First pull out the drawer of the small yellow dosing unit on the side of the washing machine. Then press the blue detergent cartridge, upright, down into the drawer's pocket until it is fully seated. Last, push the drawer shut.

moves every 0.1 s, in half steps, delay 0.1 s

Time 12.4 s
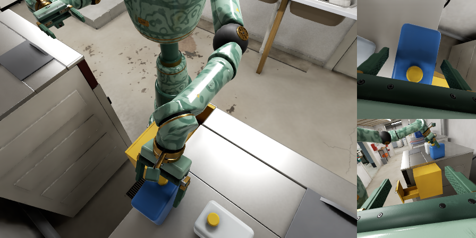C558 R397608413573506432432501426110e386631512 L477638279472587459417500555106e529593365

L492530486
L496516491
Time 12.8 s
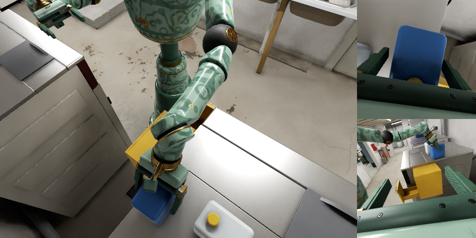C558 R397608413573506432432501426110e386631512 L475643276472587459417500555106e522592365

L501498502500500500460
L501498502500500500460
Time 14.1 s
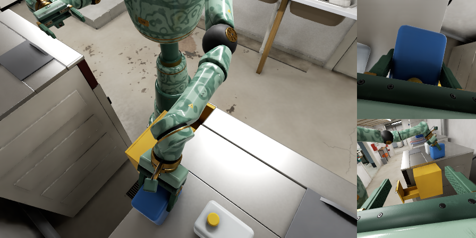C558 R397609413573506432432501426110e386631512 L476643277473587459416500555080e522592365

L499420520
L501406543
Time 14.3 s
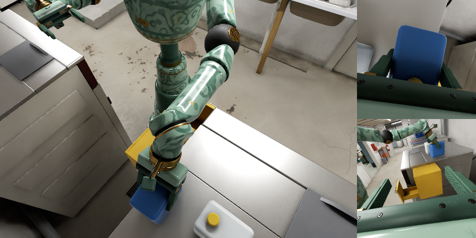C558 R397609413573507433432501426110e386631512 L476636278473587459416500555080e526591364

L501422570497502502500
L499452593
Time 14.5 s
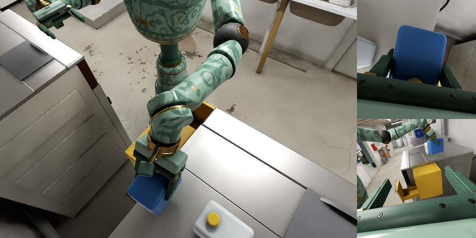C558 R397608413574506433432501426110e386631512 L476627285473587459416500555080e534592365

L500484605498504501500
L503500608
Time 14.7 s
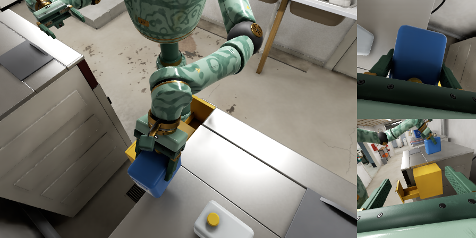C558 R398608413574506433432501426110e386631512 L476626294473587458417500555080e539593367

L509506611500504500500
L516504611
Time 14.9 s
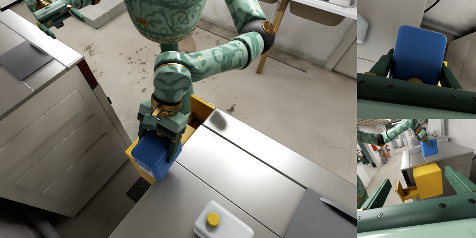C558 R397609413574506433432501426110e386631512 L477628308472587459418500557080e552593372

L529506607501504502500
L541506603
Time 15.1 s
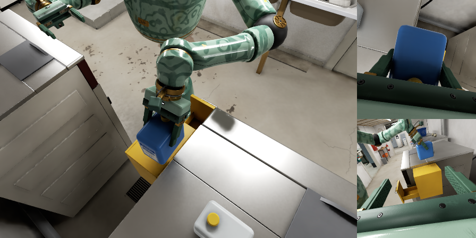C558 R397608413574506433432501426110e386631512 L479629317472587459418500557080e556592373

L553506597498502501500
L560506592
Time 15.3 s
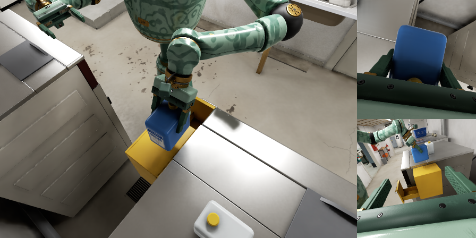C558 R397608413574506433432501426110e386631512 L484631328471587459418500558080e565588377

L568506587500504500500
L570508583
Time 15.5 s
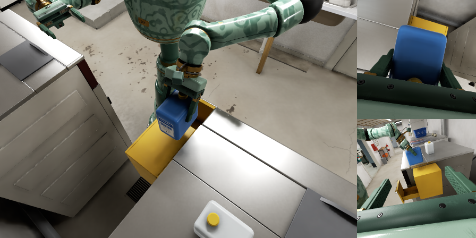C558 R398608413574506433432501426110e386631512 L491633338470586459419499558080e574578382

L567522582500504497500
L559536581
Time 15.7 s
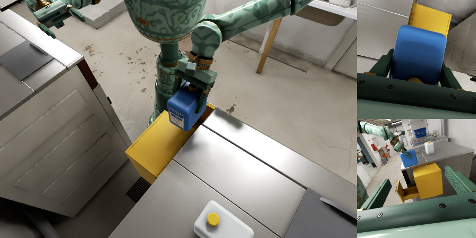C558 R398608413574506432432501426110e386631512 L501636348470586459420500560080e581556387

L539556573502502499500
L518576563
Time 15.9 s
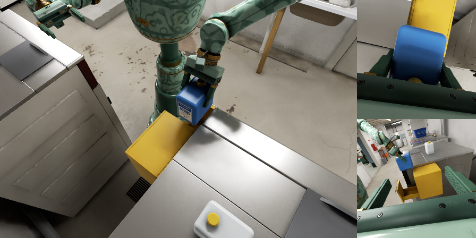C558 R397608413573506432432501426110e386631512 L505641354470586459420500560080e581553388

L496588549
L480588538
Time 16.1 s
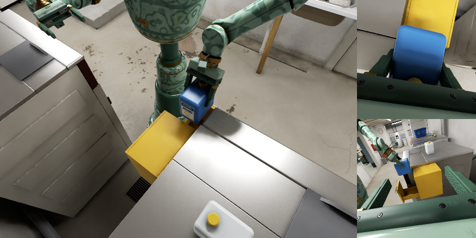C558 R398608413573507432432501426110e386631512 L505653362470586460420500560080e581563386

L479570529
L485546520
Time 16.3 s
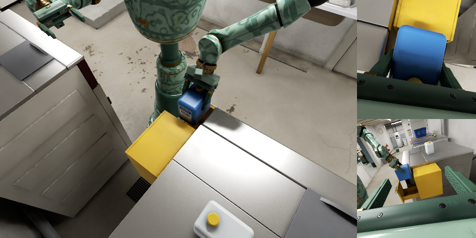C558 R398608413573507432432501426110e386631512 L503661364470586460420500560080e580570386

L494518512
hold
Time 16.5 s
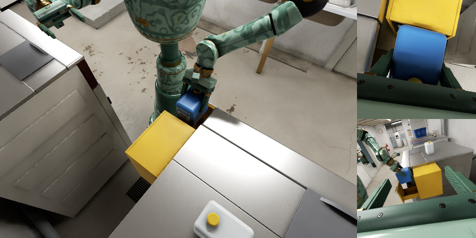C558 R398608413573506432432501426110e386631512 L502666366470587460420500560080e579578387

L501492502
hold
